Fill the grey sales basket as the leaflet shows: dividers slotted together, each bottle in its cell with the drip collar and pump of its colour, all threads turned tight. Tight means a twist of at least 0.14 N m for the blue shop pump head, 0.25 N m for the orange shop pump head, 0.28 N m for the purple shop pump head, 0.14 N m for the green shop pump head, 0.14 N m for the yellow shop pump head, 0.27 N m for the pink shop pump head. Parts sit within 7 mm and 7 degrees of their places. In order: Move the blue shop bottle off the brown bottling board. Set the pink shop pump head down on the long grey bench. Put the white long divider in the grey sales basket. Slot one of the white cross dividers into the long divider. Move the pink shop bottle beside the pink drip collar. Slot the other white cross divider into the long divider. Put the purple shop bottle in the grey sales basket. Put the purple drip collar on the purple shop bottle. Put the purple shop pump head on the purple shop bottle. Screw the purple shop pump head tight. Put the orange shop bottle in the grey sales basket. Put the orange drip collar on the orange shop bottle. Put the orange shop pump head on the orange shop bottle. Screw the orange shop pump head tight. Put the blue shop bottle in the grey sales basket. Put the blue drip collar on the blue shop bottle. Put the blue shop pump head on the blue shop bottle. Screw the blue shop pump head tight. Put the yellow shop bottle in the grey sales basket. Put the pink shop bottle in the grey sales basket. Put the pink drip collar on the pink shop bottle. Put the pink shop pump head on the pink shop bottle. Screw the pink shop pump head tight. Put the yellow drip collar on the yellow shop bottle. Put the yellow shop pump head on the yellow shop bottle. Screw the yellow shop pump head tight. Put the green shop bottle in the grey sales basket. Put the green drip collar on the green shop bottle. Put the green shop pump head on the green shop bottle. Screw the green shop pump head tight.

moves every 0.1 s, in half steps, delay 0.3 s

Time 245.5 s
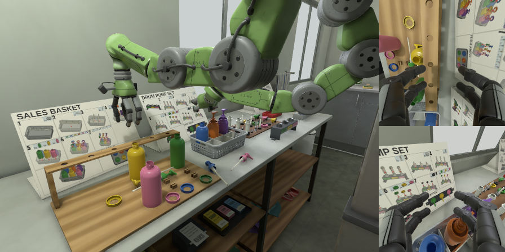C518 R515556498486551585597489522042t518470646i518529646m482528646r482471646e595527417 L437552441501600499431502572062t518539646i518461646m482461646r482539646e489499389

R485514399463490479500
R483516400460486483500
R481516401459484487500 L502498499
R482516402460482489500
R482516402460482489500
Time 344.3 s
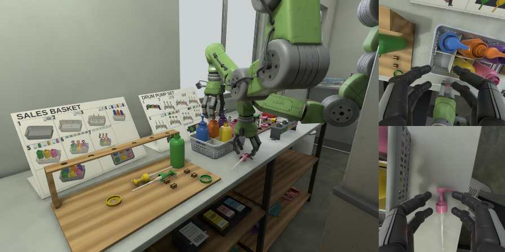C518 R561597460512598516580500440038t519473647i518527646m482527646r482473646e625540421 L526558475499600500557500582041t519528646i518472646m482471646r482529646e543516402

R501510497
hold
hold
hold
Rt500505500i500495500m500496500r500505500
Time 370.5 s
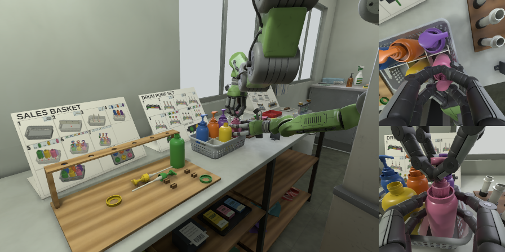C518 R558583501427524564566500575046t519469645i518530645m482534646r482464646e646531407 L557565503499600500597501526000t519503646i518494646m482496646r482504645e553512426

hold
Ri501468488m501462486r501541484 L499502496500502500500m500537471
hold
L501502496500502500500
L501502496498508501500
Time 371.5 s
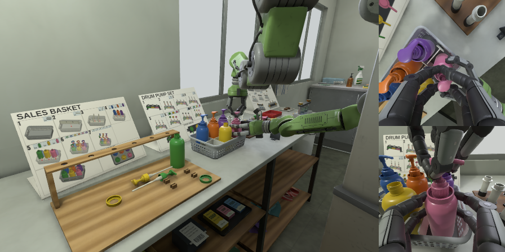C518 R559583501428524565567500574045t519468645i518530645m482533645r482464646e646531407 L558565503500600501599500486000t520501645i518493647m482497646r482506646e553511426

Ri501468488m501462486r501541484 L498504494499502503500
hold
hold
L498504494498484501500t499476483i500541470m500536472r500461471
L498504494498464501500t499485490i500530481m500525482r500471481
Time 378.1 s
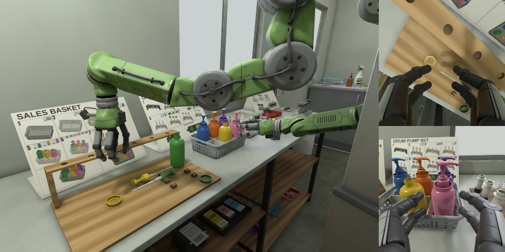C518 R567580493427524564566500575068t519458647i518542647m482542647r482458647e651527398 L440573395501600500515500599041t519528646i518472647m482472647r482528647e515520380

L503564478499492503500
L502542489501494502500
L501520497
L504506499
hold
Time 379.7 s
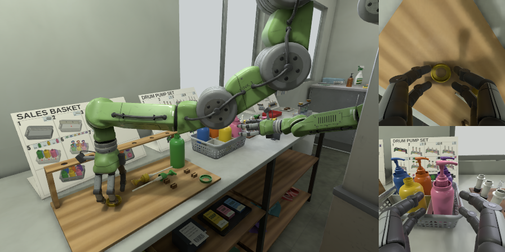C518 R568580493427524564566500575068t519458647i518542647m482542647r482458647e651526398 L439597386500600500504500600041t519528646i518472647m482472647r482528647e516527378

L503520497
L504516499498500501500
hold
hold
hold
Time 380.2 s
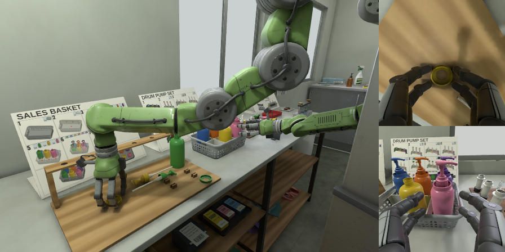C518 R568580493427524564566500575068t519458647i518542647m482542647r482458647e651526398 L439601386500600500503500600041t519528646i518472647m482472647r482528647e515528378

Lt500495500i500506500m500505500r500495500
Lt500489500i500511500m500511500r500489500
Lt500488500i500512500m500512500r500488500
Li500511500m500512500r500488500
Lt500498498i500504498m500505498r500497498
Lt500495497i500509496m500510496r500493496
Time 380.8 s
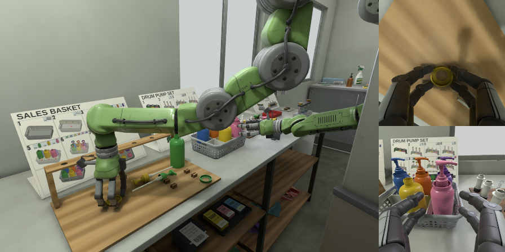C518 R568580493427524564566500575068t519458647i518542647m482542647r482458647e651526398 L439601386500600500503500600028t519522647i518477647m482477647r482523647e515528378

Lt500492496i500512494m500513494r500489495
Li500511496m500512496
Lm500511497r500489497
Re496488506 Lm500510497e500502500
hold
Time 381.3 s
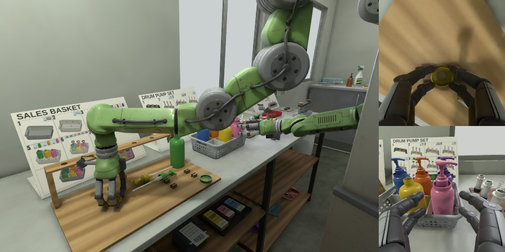C518 R568580493427524564566500575068t519458647i518542647m482542647r482458647e651526398 L440601386500600499504501600026t519521646i518479646m482479646r482522646e515528378

hold
hold
hold
R496492495 L502490499
R485476482 L502468499
R478468476 L501454502
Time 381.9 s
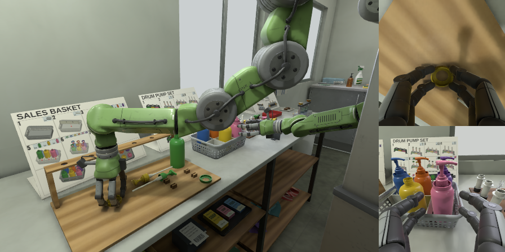C518 R568580493427524564566500575068t519458647i518542647m482542647r482458647e651525399 L440601386500600500504500600026t519521646i518479646m482479646r482522646e515528378

R482476479 L503460503501502502500
R486486484 L503470503500504500500
R488490485 L501474502
R486490484e515510501 L503476501500502500500
R483488483 L503476501500504500500
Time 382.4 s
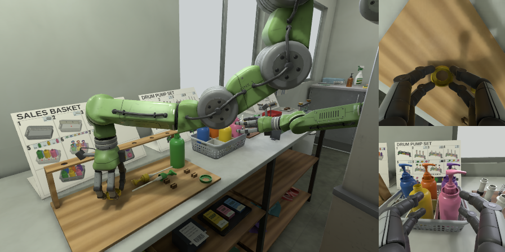C518 R563575489427524564566500575068t519458647i518542647m482542647r482458647e656525398 L440593386499600500505500600026t519521646i518479646m482479646r482522646e517526378

R485490482 L503474501
R487492481e490442525 L501474502500502500500
R485492482 L503474503500504500500
R472486470503504501500e492464513 L504456505500506500500e496482501
R455490452 L504436505499506498500
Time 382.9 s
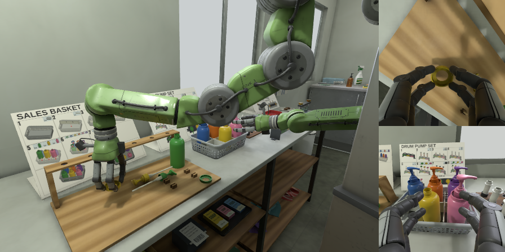C518 R558572485426524563565500576068t519458647i518542647m482542647r482458647e659528399 L440587387499600500507501600026t519521646i518479646m482479646r482522646e517525378

R440504435 L503422509500508500500
R428518420 L508414521502512499500
R422516413 L510404535499514498500
R426504418499502496500e442488538 L518414555499514498500e493474509
R425498423 L526430571499514498500
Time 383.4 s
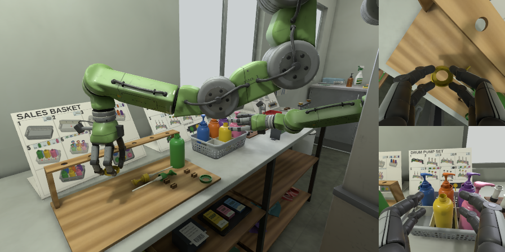C518 R548569475426521564565501576068t519458647i518542647m482542647r482458647e656519410 L440571389499600500514500599026t519521646i518479646m482479646r482522646e516518379

R425500423 L531454586499514498500
R426502425 L537472597501514497500
R435516432 L541486600501514497500
R445530443 L542496599500514500500
R468538465 L546498598502512499500
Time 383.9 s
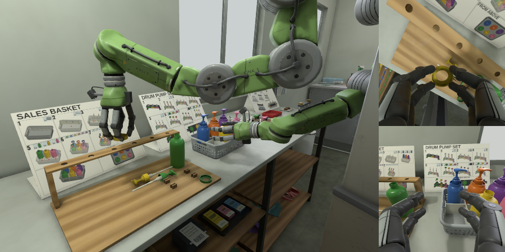C518 R526571453428523565567500574068t519458647i518542647m482542647r482458647e637520415 L446553407499600499527501596026t519521646i518479646m482479646r482522646e517512386

R490536484 L551498594502512499500
R501522497 L558498590502512499500
L564498588502512499500
L567498584502512499500t499493498i501510497m501511497r501489497
L570498581502512499500i501509498m501511497r501489497
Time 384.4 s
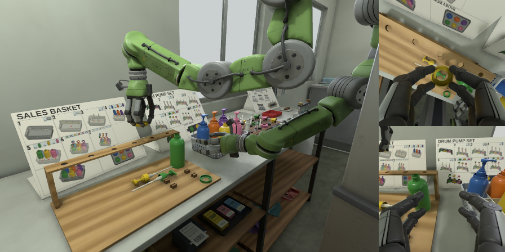C518 R516580442428524565567500574068t519458647i518542647m482542647r482458647e626524413 L458552434500600499539501592026t519521646i518479646m482479646r482522646e521512395

L575498577502512499500i501509498m501510497r501489497
L580498573502512499500i501510497m501510497r501490497
L584498567502512499500i501510497m501511497r501490497
L587498564500512500500i501510497m501511497r501490497
L591498558500510500500i501510497m501511497r501490497
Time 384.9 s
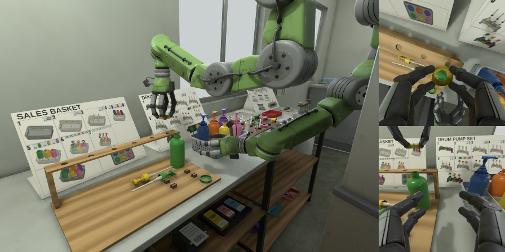C518 R516580443427524565566500575068t519458647i518542647m482542647r482458647e626524413 L477552457500600499549501587026t519521646i518479646m482479646r482522646e526512403

L594498553502510499500i501510497m501511496r501490497
L596498548502512499500i501510497m501511496r501490497
L599498545502512499500i501510497m501511496r501490497
L600500542502512499500i501510497m501510497r501490497
L599504539501512497500i502510497m502510497r502490497
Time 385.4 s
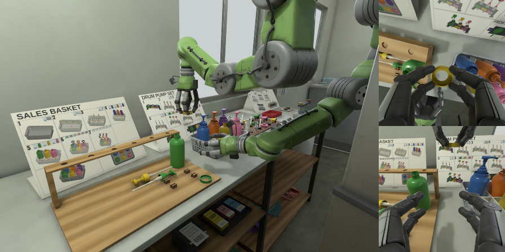C518 R516580443427524564566500575068t519458647i518542647m482542647r482458647e626524413 L502552474499600499558501581026t519521646i518479646m482479646r482522646e534513409

L599518532499512498500i502510497m502510497r502490497
L595532527500512500500t499493498i502510497m502510497r502490497
R501500497 L588544519502512499500i502510497m502510497r502490497
L577550513501510497500i502510497m502510497r502490497
L551546505501508497500i502510497m502510497r502490497
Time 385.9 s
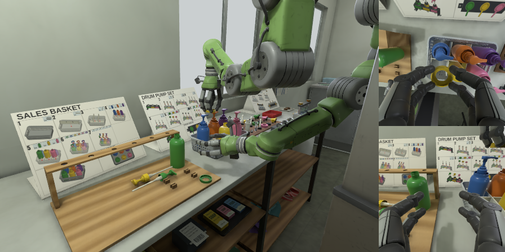C518 R516580443427524564566500575068t519458647i518542647m482542647r482458647e626524413 L529555485499600499567501574026t519521646i518479646m482479646r482522646e543516413

L526534501i502510497m502510497r502490497
L512520498i502510497m502510497r502490497
Li502510497m502510497r502490497
L499500498i502510497m502510497r502490497
Li502510497m502510497r502490497
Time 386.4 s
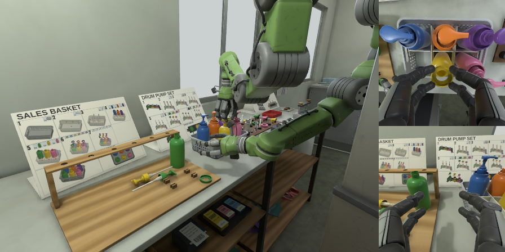C518 R516580443427524564566500575068t519458647i518542647m482542647r482458647e626524413 L544567488500600499572501569026t519521646i518479646m482479646r482522646e547522413

Li502510497m502510497r502490497
Li502510497m502510497r502490497
Li502510497m502510497r502490497e501476491
L499498496i502510497m502510497r502490497
Li502510497m502510497r502490497
Li502510497m502510497r502490497
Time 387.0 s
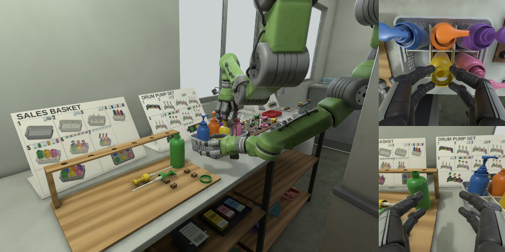C518 R516580443427524564566500575068t519458647i518542647m482542647r482458647e626524413 L543567488500600500572500569026t519521646i518479646m482479646r482522646e547521413

L501500497i502510497m502510497r502490497
Li502510497m502510497r502490497
L501502497i502510497m502510497r502490497
L499508498i502510497m502510497r502490497
L499512498i502510497m502510497r502490497
L499512498i502510497m502510497r502490497
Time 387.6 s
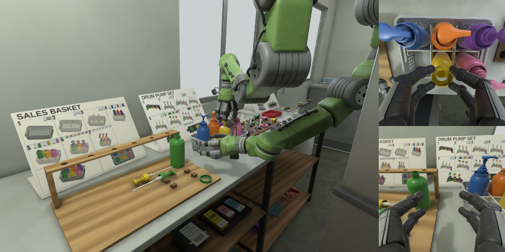C518 R516580443427524564566500575068t519458647i518542647m482542647r482458647e626524413 L543567487500600500572500569026t519521646i518479646m482479646r482522646e547520412

L499512498503500501500i502510497m502510497r502490497
L499514498i502510497m502510497r502490497
L501514497i502510497m502510497r502490497
L501512497i502510497m502510497r502490497
L501510497i502510497m502510497r502490497
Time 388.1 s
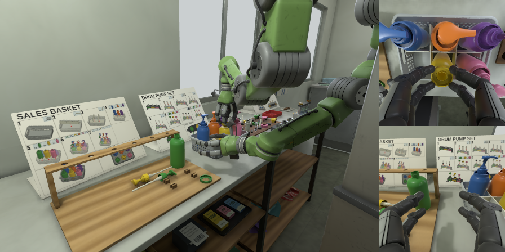C518 R516580443427524564566500575068t519458647i518542647m482542647r482458647e626524413 L543571487500600500572500569026t519521646i518479646m482479646r482522646e547522411

Li502510497m502510497r502490497e498490501
Li502510497m502510497r502490497
Li502510497m502510497r502490497
Li502510497m502510497r502490497
R502498499 Lt499496499i501505499m501505499r501495499
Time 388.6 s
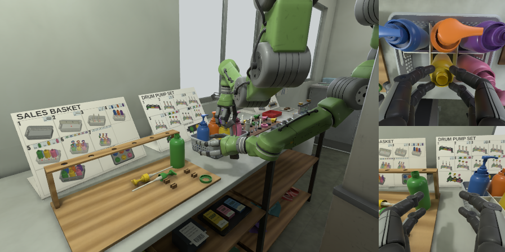C518 R516580443427524564566500575068t519458647i518542647m482542647r482458647e626524413 L543573487500600500572500569026t519521646i518479646m482479646r482522646e547522411

Lt500501500i500501500m500501500r500499500
Li500499500m500499500r500501500
Lt500502500i500498500m500499500r500502500
Lt500502500i500498500m500498500r500502500
Lt500503500i500497500m500497500r500503500
Lt500505500i500494500m500494500r500505500
hold
Li500497500m500497500
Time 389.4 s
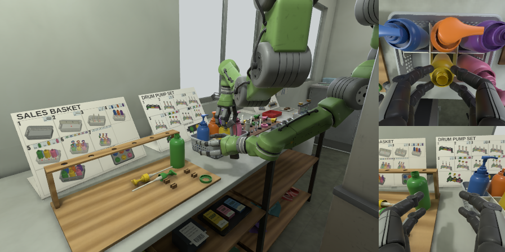C518 R516580443427524564566500575068t519458647i518542647m482542647r482458647e626524413 L543573487500600500572500569032t519524646i518476647m482476647r482525646e547523411

Lr500501500
L502486499
L501462497
L493442481500494500500
L479430459500486500500
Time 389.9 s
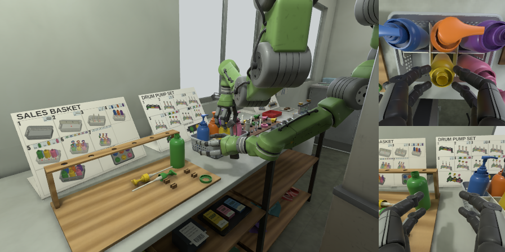C518 R516580443427524564566500575068t519458647i518542647m482542647r482458647e626524413 L543573487500600500572500569041t519528646i518472647m482471647r482529646e547523411

L456440444498478501500
L428466441498468501500
R506494506500506500500 L410488445497464499500
R518486521500518500500 L402500448497464499500
R531474540500534500500 L399504451498464501500
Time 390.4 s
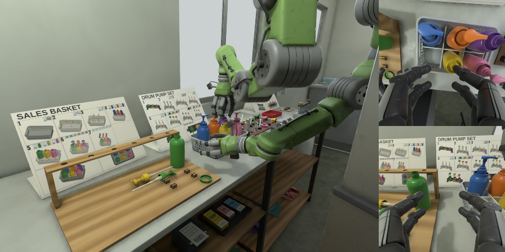C518 R516580443427524564566500575068t519458647i518542647m482542647r482458647e626524413 L533558477499600501560499580041t519528646i518472647m482471647r482529646e545518403

R545462554499548498500 L400504453499464503500
R552456560497556499500 L401502455499464503500
R555454565498560501500 L400500458498462501500
R557454569500560500500 L396500461498460501500
R556456571499558498500 L395500464499460503500
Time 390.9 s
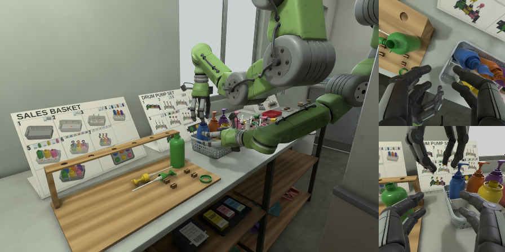C518 R526572455452525584587500549068t519458647i518542647m482542647r482458647e623521413 L506559464500600501530499595041t519528646i518472647m482471647r482529646e538519398

R556458573500548500500 L396500465499460503500
R559462574500532500500 L400498464499460503500
R562464577500520500500 L409500454499462503500
R565466579503514501500 L424506436497462503500
R565468579503512501500 L443512419495464504500
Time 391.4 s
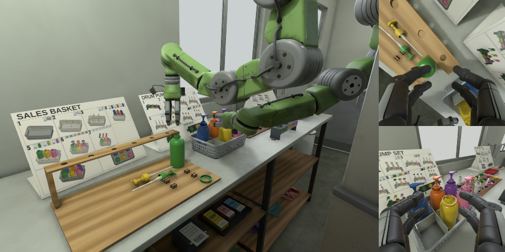C518 R542561475493527596600500507068t519458647i518542647m482542647r482458647e619517415 L477559455501600500492500600041t519528646i518472647m482471647r482529646e527517400

R562468577503512501500e535506509 L465518404491470505500
R560468578503512501500e530512506 L477522396489474504500
R563474579501512502500e524506506 L481524396488474502500
R562480582501510502500 L482526398489474504500
R562486584502508499500 L484532402489472504500
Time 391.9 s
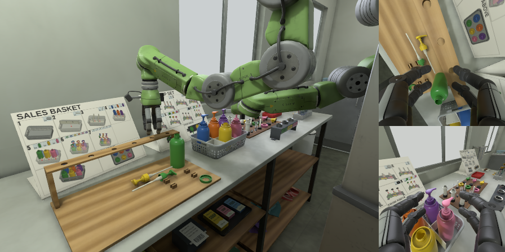C518 R559553497504526596600501496068t519458647i518542647m482542647r482458647e629516418 L462563432499600494462505592041t519528646i518472647m482471647r482529646e524520393

R563492586502506499500 L488542421491474505500
R562498584502506499500 L495562451496480512500
R562502584 L501576480500484517500
R560502584502504499500 L506578500502486518500
R562502584502504499500 L507568508504490516500
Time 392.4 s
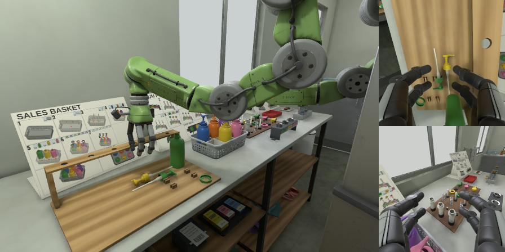C518 R574550517510526596599501489068t519458647i518542647m482542647r482458647e632517419 L457572410498599487442509581041t519528646i518472647m482471647r482529646e526524386

R562504584502504499500 L503554509502494510500
R559504581502504499500 L501532508502498506500
R556502578502504499500 L501514504
R549502565
R535500545500502500500
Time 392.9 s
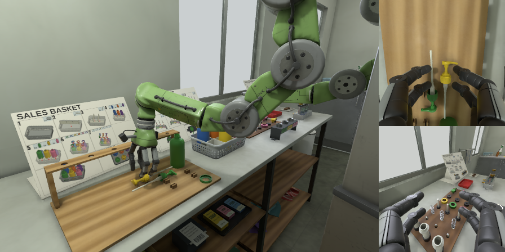C518 R591551543515525596599500484068t519458647i518542647m482542647r482458647e631518426 L457591410487598488433500574041t519528646i518472647m482471647r482529646e534535383

R522498526
hold
hold
hold
L502498499
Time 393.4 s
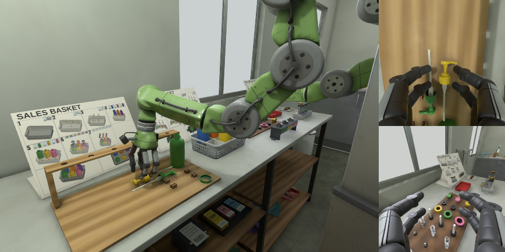C518 R599552554517525595598500483068t519458647i518542647m482542647r482458647e629519431 L457592410486598488433500575041t519528646i518472647m482471647r482529646e534535382

hold
hold
R502498499
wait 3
L500504500i500501500m500501500r500499500
L499510503t499496500i500507499m500506499r500494499
L498520505t499498500i500502500m500502500r500498500
L498528505i500503500m500503500r500497500
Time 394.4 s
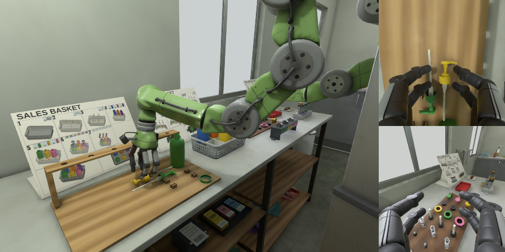C518 R599552554517525595598500483068t519458647i518542647m482542647r482458647e629519431 L457592410486598488433500575041t519528646i518472647m482471647r482529646e534535382

L497526503498498501500t500495499i500507499m500508499r500493499
L497518503t500499500i500502500m500502500r500498500
L499510503t500495499i500507498m500507498r500494498
Lt500502501i500496501m500496501r500503501
hold
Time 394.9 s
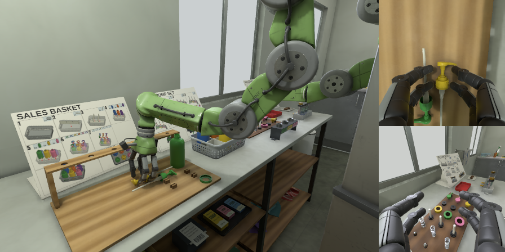C518 R599552554517525595598500483068t519458647i518542647m482542647r482458647e629519431 L456598412487598487433501574029t518523646i518479646m482479646r482522646e532536384

Li500495501m500495501r500504501
Lm500498500
Lr500501500
hold
Lt500495500i500504500m500504500r500496500
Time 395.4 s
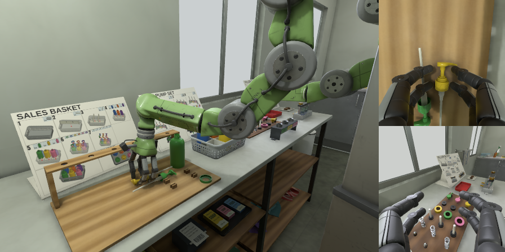C518 R599552554517525595598500483068t519458647i518542647m482542647r482458647e629519431 L456599412486598487433500574034t518525647i518475647m482475647r482525647e532536384

Li500505500m500505500r500495500
Lt500495500
Lt500498499
Lt500492498i500510497m500510497r500490497
Lt500488495i500517493m500518493r500482493
L503490497t500488496i500516494m500518493r500482493
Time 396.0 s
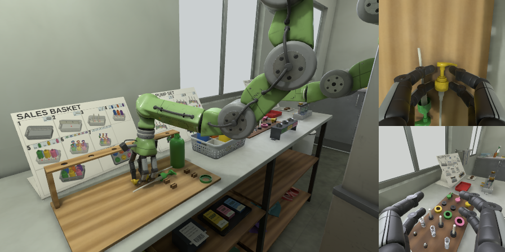C518 R599552554517525595598500483068t519458647i518542647m482542647r482458647e629519431 L456599412486598487433500574024t518520647i518480646m482479647r482521647e532536384

L507472491t500505502i500494503m500501501r500499501
L516454490498502501500i500488505
L523444494491504503500i500487505
L532442501476508511500
L543446512457514518500i500498500m500503499r500497499
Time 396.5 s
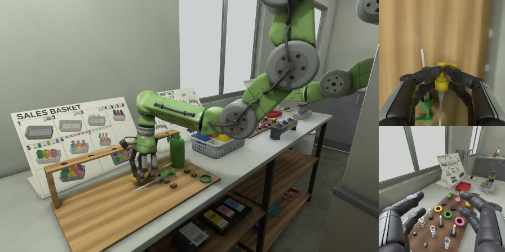C518 R599552554517525595598500483068t519458647i518542647m482542647r482458647e629519431 L457593411486598487433500574013t518515646i518486645m482479647r482521647e534536383

R502500499 L549448523446518522500
L553448530441520524500m500504499
L557448535448520525500m500504499r500496499
L560442542470522528500
Re500502500 L564440547487524528500m500505498e531480485
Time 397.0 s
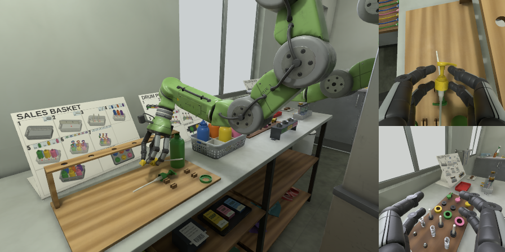C518 R599552554517525595598500483068t519458647i518542647m482542647r482458647e629519431 L466579413469586459441516579022t518518647i518481646m482479647r482521647e539533384

L566438553499526528500
L567438556505528526500r500495498
L568444558508528527500
L569450562510530528500m500505499
L571458566512532528500r500495499
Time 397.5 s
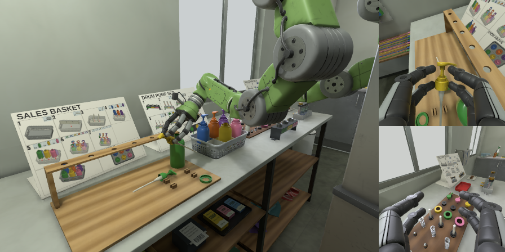C518 R599552554517525595598500483068t519458647i518542647m482542647r482458647e629519431 L484561428436564458457515589022t518519647i518481646m482480647r482521647e547528381

L571462566515534529500r500494499
L573464565517536530500m500506498
L574464564517536528500
L572460563516538526500m500507498r500494498
L571458561515540522500
